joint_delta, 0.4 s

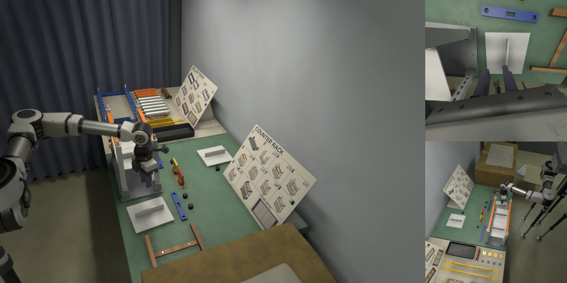R joints -90 94 94 112 87 84 -42, 622 256 148, 0 -1 -100, 34 -94 1, 27. Torso joints 679. Base. Camera 498 -611 908, 35 76 -55, 92 -38 6

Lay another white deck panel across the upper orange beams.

R527452578531580448564500 B500500500
